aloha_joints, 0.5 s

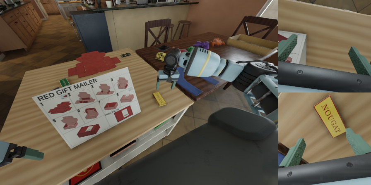R joints 104 59 -80 96 83 -90 -121, 521 -365 116, -2 -1 -100, 39 92 -1, 86. L joints 115 74 -84 134 91 -92 -118, 369 309 181, 0 -1 -100, -4 100 -1, 110. Torso joints 388. Base. Head -24 48. Camera 193 -32 550, 61 -27 -74, -41 -91 0
[2.009, 1.283, -1.474, 2.335, 1.593, -1.606, -2.051, 1.00, 1.815, 1.026, -1.394, 1.671, 1.446, -1.567, -2.106, 0.78, 0.388, 0.000, 0.000, 0.000, -0.420, 0.838]

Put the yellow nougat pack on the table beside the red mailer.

[2.010, 1.282, -1.474, 2.334, 1.594, -1.607, -2.052, 1.00, 1.832, 0.953, -1.435, 1.523, 1.440, -1.526, -2.490, 0.78, 0.388, 0.000, 0.000, 0.000, -0.418, 0.837]
